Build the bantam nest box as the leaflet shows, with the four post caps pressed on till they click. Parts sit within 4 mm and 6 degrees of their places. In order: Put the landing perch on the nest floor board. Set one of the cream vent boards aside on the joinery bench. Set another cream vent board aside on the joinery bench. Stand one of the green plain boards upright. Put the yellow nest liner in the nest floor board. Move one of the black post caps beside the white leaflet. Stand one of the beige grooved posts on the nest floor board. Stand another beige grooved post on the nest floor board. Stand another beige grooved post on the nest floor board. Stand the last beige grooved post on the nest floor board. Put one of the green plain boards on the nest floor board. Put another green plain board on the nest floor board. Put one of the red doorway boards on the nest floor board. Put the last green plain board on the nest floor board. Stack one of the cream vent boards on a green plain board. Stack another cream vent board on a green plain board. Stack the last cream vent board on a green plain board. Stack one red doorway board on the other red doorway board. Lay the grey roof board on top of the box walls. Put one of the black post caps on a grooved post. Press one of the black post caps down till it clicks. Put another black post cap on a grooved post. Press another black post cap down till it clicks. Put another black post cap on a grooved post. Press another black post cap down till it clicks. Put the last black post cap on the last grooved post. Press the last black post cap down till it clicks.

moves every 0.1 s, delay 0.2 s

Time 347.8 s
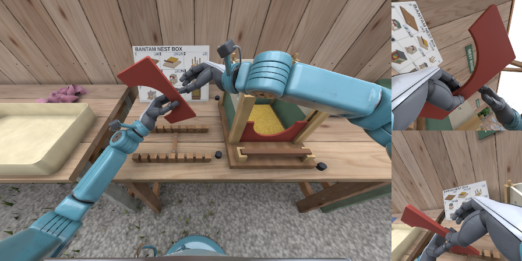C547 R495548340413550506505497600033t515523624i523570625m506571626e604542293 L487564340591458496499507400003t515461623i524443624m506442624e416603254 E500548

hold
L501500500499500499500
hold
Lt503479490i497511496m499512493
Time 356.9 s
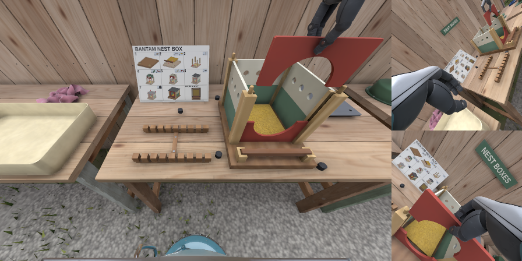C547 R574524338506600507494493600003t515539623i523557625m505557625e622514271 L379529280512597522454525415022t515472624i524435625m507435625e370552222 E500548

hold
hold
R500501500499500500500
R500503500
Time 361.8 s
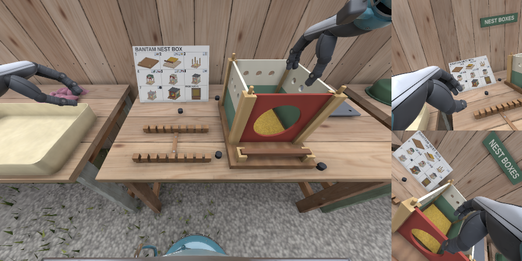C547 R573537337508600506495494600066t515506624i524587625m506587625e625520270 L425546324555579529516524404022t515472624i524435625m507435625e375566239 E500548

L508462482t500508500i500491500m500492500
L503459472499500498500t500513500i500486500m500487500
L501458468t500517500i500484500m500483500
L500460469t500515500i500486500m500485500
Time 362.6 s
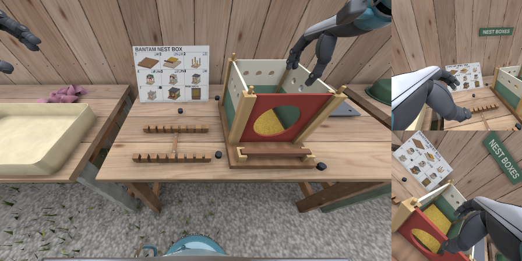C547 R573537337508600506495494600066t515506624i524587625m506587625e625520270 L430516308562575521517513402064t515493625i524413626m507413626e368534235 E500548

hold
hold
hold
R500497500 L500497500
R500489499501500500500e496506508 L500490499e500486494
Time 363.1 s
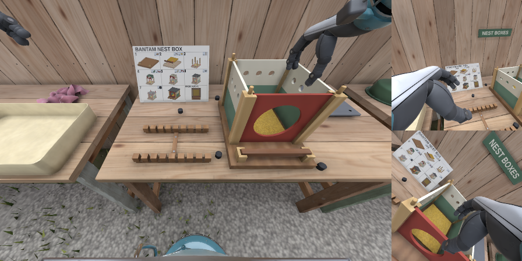C547 R573537337508600506495494600066t515506624i524587625m506587625e625520270 L430514307563575521517513402066t515494624i524413626m507412625e368532233 E500548

R500481499e493509513 L500482498e500477491
R500479499e490507514 L500478499e500470489
R500483500e489506513 L500482501e501471488
R500491502e489510513 L500489503e500480491
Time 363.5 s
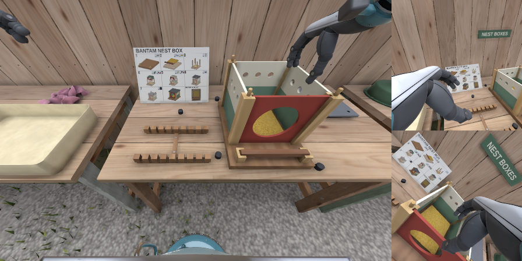C547 R573536338507599507495493600066t515506624i524587625m506587625e624525274 L430513307563575521517513402066t515494624i524413626m507412625e368530232 E500548

Re491512510 Le500493496
L500500501
hold
hold
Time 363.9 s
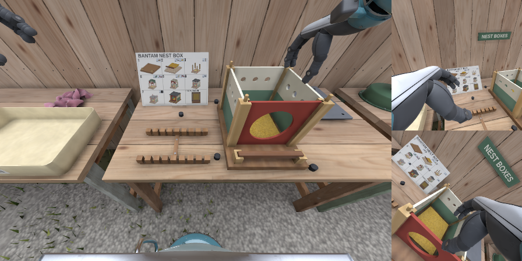C547 R573538341507600507495494600066t515506624i524587625m506587625e620535281 L430514310563575521517513402066t515494624i524413626m507412625e369527230 E500548

hold
B500499500
R500500500499500500500 B501497500
B503492500
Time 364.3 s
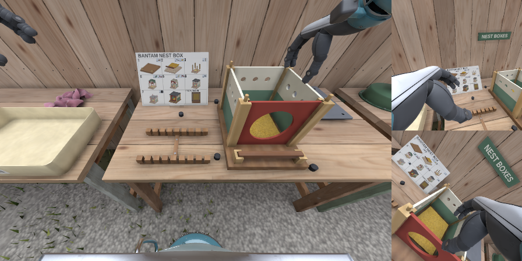C547 R573537340507599507495494600066t515506624i524587625m506587625e619535281 L430514310563575521517513402066t515494624i524413626m507412625e369527231 E500548

B505485499
R502501501 B506479499
B508473499
B509468498
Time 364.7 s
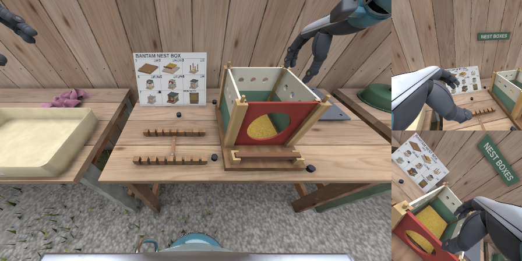C547 R573537340508600506495494600066t515506624i524587625m506587625e618535281 L430514310563575521517513402066t515494624i524413626m507412625e368527230 E500548

B511462498
B512457498
B514453498
B515449497
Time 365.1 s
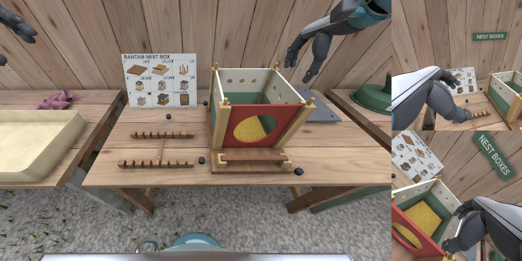C547 R573537340508600506495494600066t515506624i524587625m506587625e617535281 L430514310563575521517513402066t515494624i524413626m507412625e367527230 E500548

B516445497
B517441497
B518438497
B519435497
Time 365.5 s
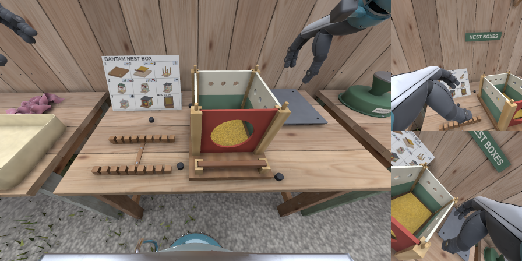C547 R573537340508600506495494600066t515506624i524587625m506587625e616535280 L430514310563575521517513402066t515494624i524413626m507412625e366527230 E500548

B520433496
B520432496
B520431496
B521430497
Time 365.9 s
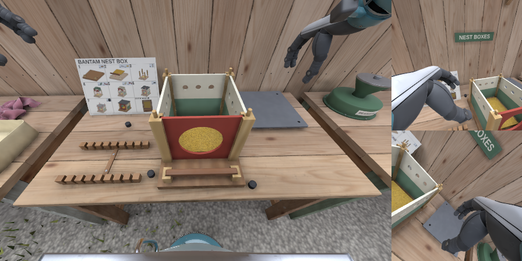C547 R573537340508600506495494600066t515506624i524587625m506587625e615535280 L430514310563575521517513402066t515494624i524413626m507412625e365527229 E500548

B521430497
B520431496
B520432496
B519433497
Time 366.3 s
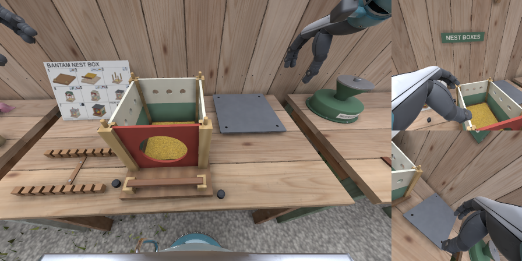C547 R573538340507600506495494600066t515506624i524587625m506587625e615535280 L430514310563575521517513402066t515494624i524413626m507412625e365527229 E500548

B519435497
B518438497
B517441497
B516445497
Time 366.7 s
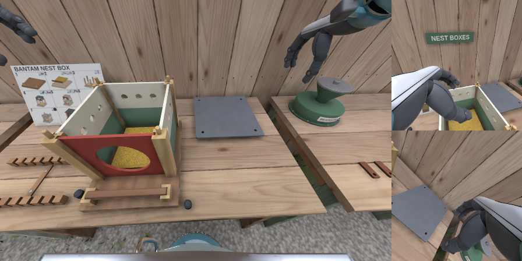C547 R573538340507600506495494600066t515506624i524587625m506587625e615535280 L430514310563575521517513402066t515494624i524413626m507412625e365527230 E500548

B515449497
B514453498
B513458498
B511463498
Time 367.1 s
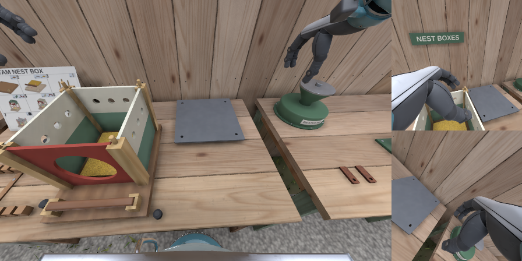C547 R573538340507600506495494600066t515506624i524587625m506587625e616535281 L430514310563575521517513402066t515494624i524413626m507412625e366527230 E500548

B509468498
B508474499
B506480499
B504485499
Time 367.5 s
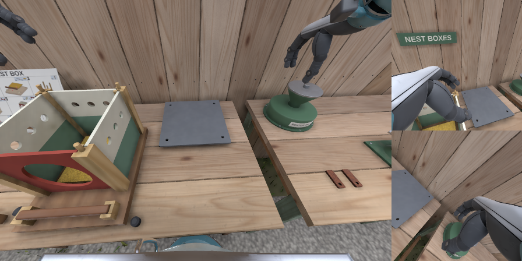C547 R573538340507600506495494600066t515506624i524587625m506587625e617535281 L430514310563575521517513402066t515494624i524413626m507412625e367527230 E500548

B502491499
hold
hold
hold
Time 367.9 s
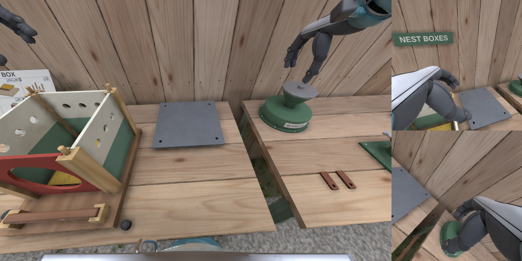C547 R573538340507600506495494600066t515506624i524587625m506587625e619535281 L430514310562575521517513402066t515494624i524413626m507412625e368527231 E500548

hold
hold
R497509505500500502500 L500507498496500499500
R492519511499501504500 L498517496492501498500
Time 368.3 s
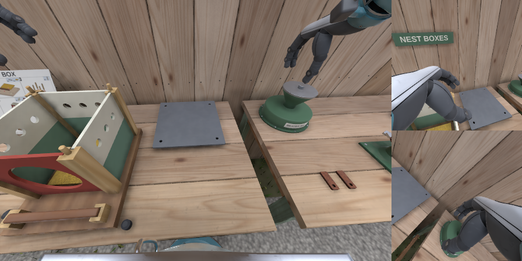C547 R573538340507600506495494600066t515506624i524587625m506587625e619535281 L430514310563575521517513402066t515494624i524413626m507412625e369527231 E500548

R488530519498501506500 L498527495488501497500
R485538524498501508500 L497533494484501497500
R483543526499501510500 L498536494482500497500
R483543526499501510500 L501535495481500498500
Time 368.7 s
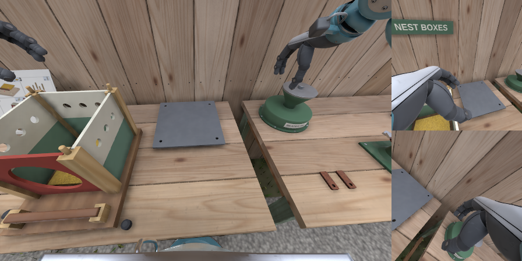C547 R569547346501600504496496600066t515506624i524587625m506587625e618539282 L430522308565575510516499401066t515494624i524413626m507412625e368535237 E500548

R483543526499501510500 L504531499481499500500e499494499
R483543526499502509500 L505527503482497503500e501490509
R483543526499502509500 L508523507483495505500
R483543526498501509500 L512518511484494507500
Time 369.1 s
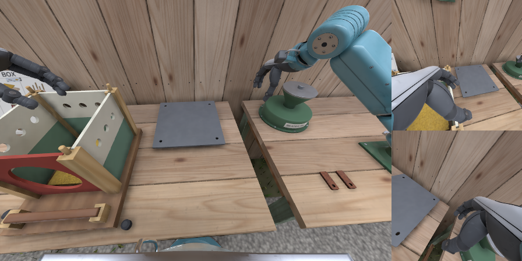C547 R561565357487599502498498600066t515506624i524587625m506587625e615549285 L431536306567574491517473405066t515494624i524413626m507412625e369541241 E500548

R483544526498501510500 L515513516485493510500e519506556
R483545527499502510500 L517509518487493512500e522495552
R483544526499502510500 L518506518488493512500e523489546
R483543526499501510500 L518506518488493512500e524483540
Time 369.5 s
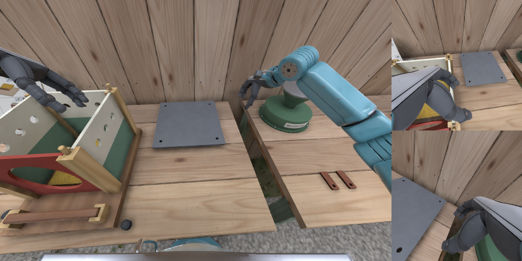C547 R554583368473596499500501600066t515506624i524587625m506587625e609558287 L435543310560577479530455416066t515494624i524413626m507412625e374543258 E500548

R483544526499501509500 L518506518487493512500e522477533
R484543525499502509500 L518506518487493512500e521468526
R486542521499502508500 L517507518487493512500e522464522
R489538517500501506500 L517507518488493512500e525465521
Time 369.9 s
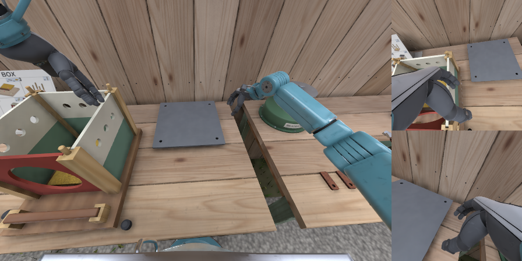C547 R546601378461592497502504600066t515506624i524587625m506587625e599566290 L442546318548582469546447429066t515494624i524413626m507412625e384536275 E500548

R493534511500500504500 L517508519488492512500e529468520
R497526506 L517507519488492512500e533469520
R499515502 L517507519488493512500e538471520
L517508518487493512500e543470518
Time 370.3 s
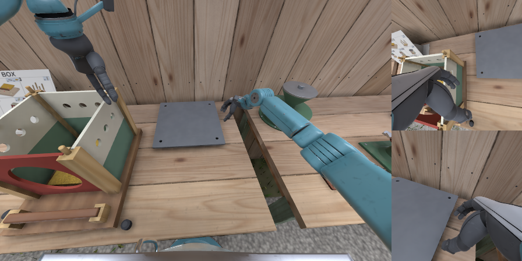C547 R542617385453588496502506600066t515506624i524587625m506587625e588571293 L449549325538583459563444445066t515494624i524413626m507412625e394522285 E500548

L517508518487493512500e548472516
L516509520488493512500e554478516
L514514526492494512500e557492518
L512520533497496510500e557503518
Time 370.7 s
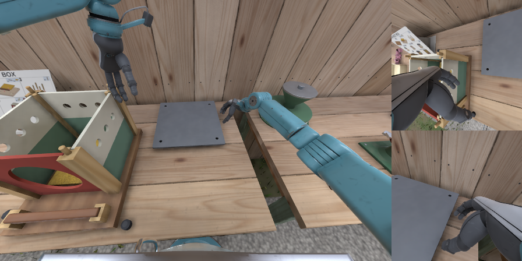C547 R541619385453588496502505600066t515506624i524587625m506587625e586572293 L456552333528579446577448463066t515494624i524413626m507412625e412510293 E500548

L506525535504500505500e537511512
L498527533511504500500e510511506
L492528529514507497500
L491526527515507496500
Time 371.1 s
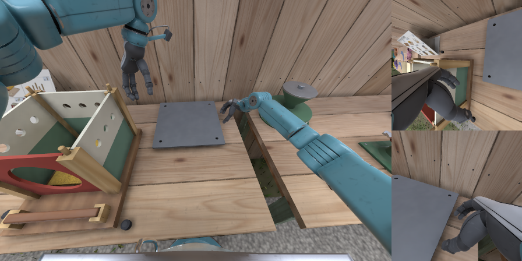C547 R541619385453588496503505600066t515506624i524587625m506587625e586572293 L459560346521581446583456466066t515494624i524413626m507412625e434510299 E500548

L492525525516507495500
L492524525516507495500
L491524524515507495500
L492523524515507496500
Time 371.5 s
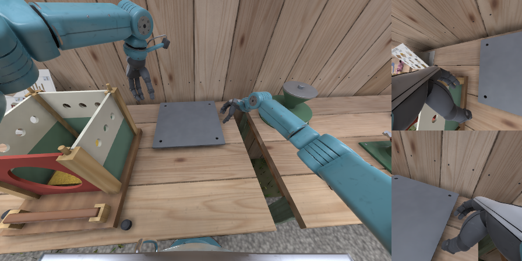C547 R541619385453588496503505600066t515506624i524587625m506587625e586572293 L456571358521590462577461449066t515494624i524413626m507412625e429513300 E500548

L494519520512506496500
L495514514509505497500
L497508508
L499503503502500500500
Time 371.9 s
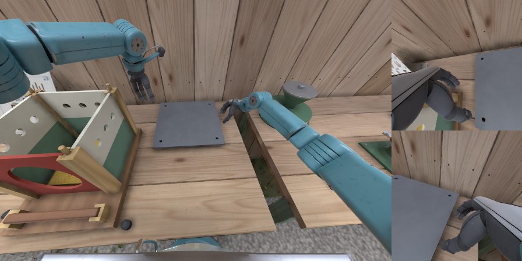C547 R541619385453588496503505600066t515506624i524587625m506587625e586572293 L453580367524594477569467436066t515494624i524413626m507412625e422518299 E500548

L500500500501500500500
hold
hold
hold
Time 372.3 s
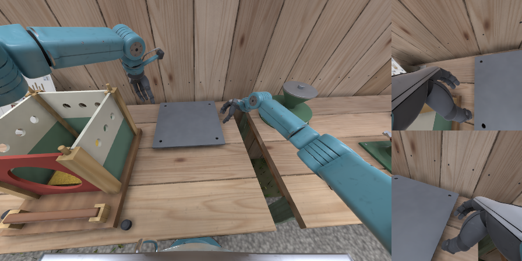C547 R541619385453588496503505600066t515506624i524587625m506587625e586572293 L452581369524595480568469433066t515494624i524413626m507412625e420519299 E500548

Le504492499
Le506487498
R500500500 Le507486498
hold
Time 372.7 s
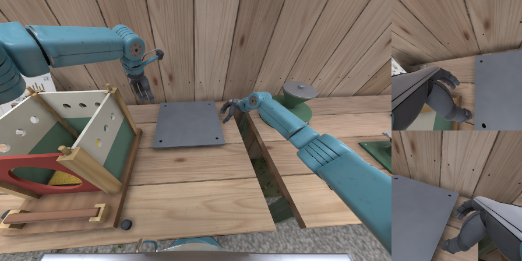C547 R541619385453588496502505600066t515506624i524587625m506587625e586572293 L452581369524595480568469433066t515494624i524413626m507412625e420518299 E500548

L500499501
hold
hold
L500509500
L500520500
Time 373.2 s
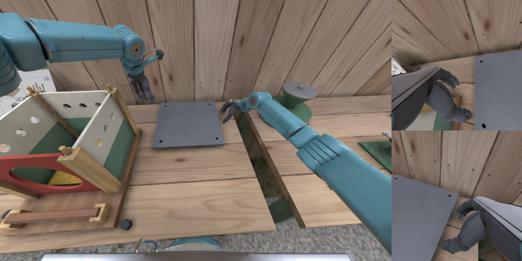C547 R541619385453588496503505600066t515506624i524587625m506587625e586572293 L452581369524595480568469433066t515494624i524413626m507412625e422515298 E500548

L500532500
L499538500
L499542500
L499543500501499500500
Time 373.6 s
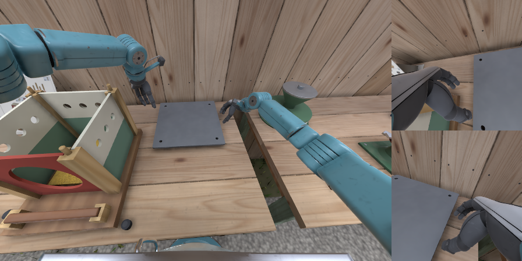C547 R541619385453588496503505600066t515506624i524587625m506587625e586572293 L452589369524595480568469433066t515494624i524413626m507412625e422519299 E500548

L500541500
L500538500
L500530500
L500522500
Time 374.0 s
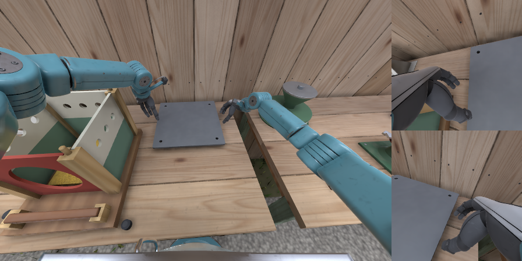C547 R541619385453588496503505600066t515506624i524587625m506587625e586572293 L452606369524595480568469434066t515494624i524413626m507412625e422528301 E500548

L500512501
hold
hold
hold
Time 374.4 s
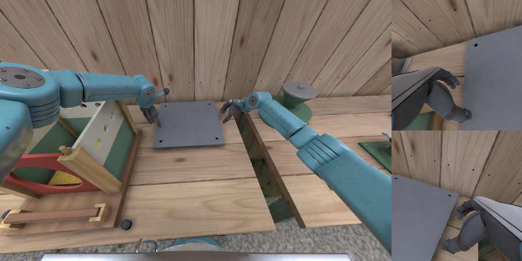C547 R541619385453588496503505600066t515506624i524587625m506587625e586572293 L452616369524595480568469434066t515494624i524413626m507412625e424534302 E500548

R499506500500501500500 L500505499
R499511501 L500511499500501500500
R499515501 L500515499
R499514501 L500514500
R498512500 L501512500
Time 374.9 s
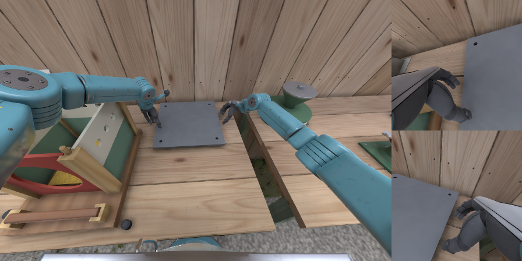C547 R541622385453588497503505600066t515506624i524587625m506587625e585572293 L452619369524595480568469433066t515494624i524413626m507412625e424536303 E500548

R498509500 L502508500
R496505500 L505504501
R494502499 L507502501
R491502498 L509501501
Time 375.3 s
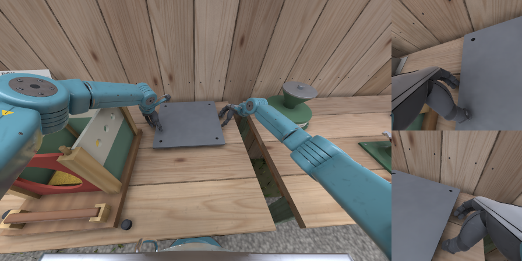C547 R541626385453588497503505600066t515506624i524587625m506587625e582574293 L452623368524595480568469433066t515494624i524413626m507412625e425539303 E500548

R489502498 L509500501
R490502498m500500501 L509499500
R490502499t502500500 L509499500
R491501499m500501501 L507498501
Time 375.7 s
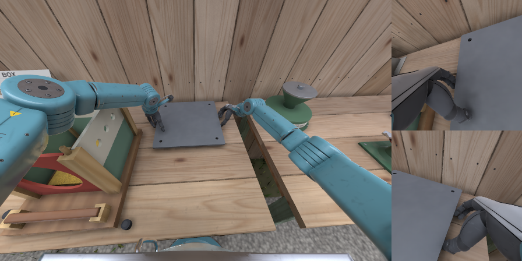C547 R538627385453588498504505600066t513507624i524587625m506587625e581574293 L455624369524595480568469433067t515494624i523411625m507412625e428540303 E500548

R492499498t505499500 L506496501i502506500
R492495498m500501501 L505492501i503508501
R493489498t506499501i502500501m500501501 L505488501i503510501
R493482499t507499501i503500501 L506482500500502498500i503511501e499487501
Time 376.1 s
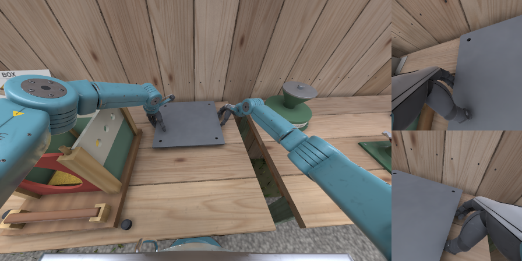C547 R537626385454589498504505600065t512507624i522587625m506587625e581574293 L456624369523595480569470434069t515494624i522406625m507412625e429540303 E500548

R494479500t507498501 L506480500i503513501
R493485500t508498500m500499499 L506485500i504514501
R493492499t506499500i503501500 Li504514500
Rt504506500i501499500m500497499 Li504514500
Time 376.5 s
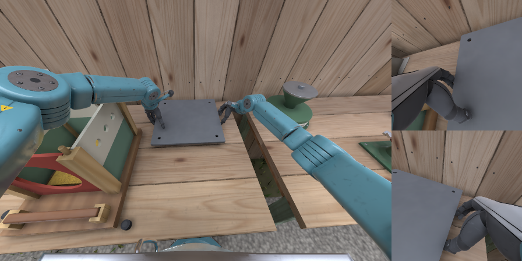C547 R537621385454589497504505600066t512507625i522588626m506588626e583573293 L456618369524595480569469435069t515494624i522407625m507412625e427535303 E500548

Rt503512500i501495500m500494500 Li503514500
Rm500495500 Li503514500
R491492499t505503500m500499500 L505494500
R489485498t505498500i502496500m500502500 L503487500
